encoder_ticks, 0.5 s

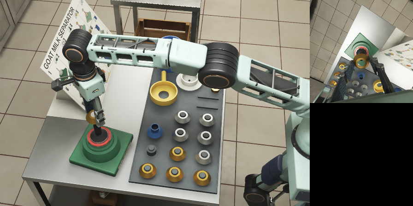R joints -7 59 -18 36 15 87 -48, 703 19 1073, -1 0 -100, 71 -71 0, 55. Torso joints 412. Base. Camera 391 713 2028, 11 -62 -78, -99 -16 -2
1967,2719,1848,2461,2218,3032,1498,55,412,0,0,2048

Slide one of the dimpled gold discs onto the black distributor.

1957,2720,1853,2545,2217,2944,1495,50,412,0,0,2048
